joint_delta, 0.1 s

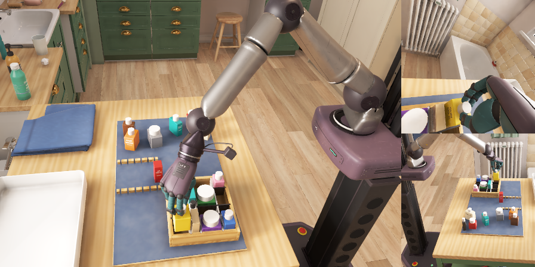R joints 15 53 32 89 10 18 -61, 616 163 142, 0 0 -100, 61 79 0, 16, tips 15 32 123, 24 63 125, 6 62 125, -10 42 56, -22 42 51. Torso joints 810. Base. Camera 707 745 872, -17 -76 -63, -98 17 6

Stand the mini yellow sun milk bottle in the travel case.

R502501501502502496501485t503516495i498490497m500494498r500500501l500500500 B500500500
